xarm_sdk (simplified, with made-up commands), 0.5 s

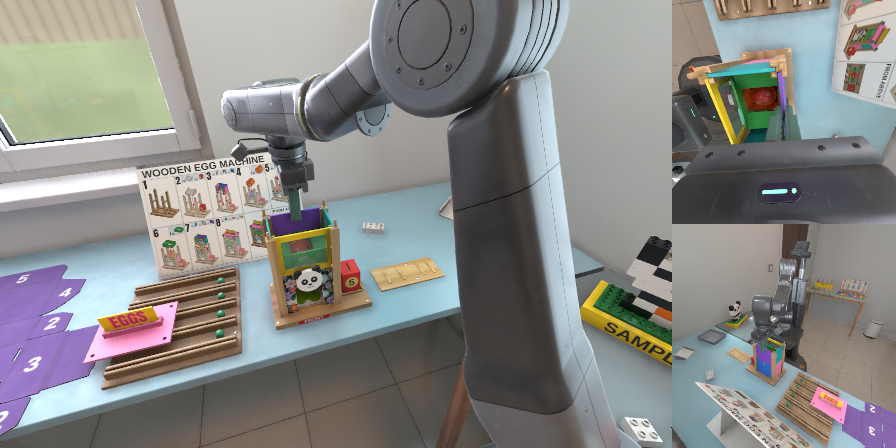R 579 175 974, 0 0 -100, 100 -1 0, 3. Base. Camera 21 242 1303, 81 -22 -54, -29 -96 -3
arm.set_servo_cartesian([579.2, 174.8, 974.4, -179.9, 0.1, 89.5])
arm.set_gripper_position(21)
base.move(0.0, 0.0, 0.0)

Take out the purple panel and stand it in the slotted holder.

arm.set_servo_cartesian([579.0, 175.2, 1047.9, -179.9, 0.1, 89.4])
arm.set_gripper_position(3)
base.move(-0.2, 0.2, 0.0)
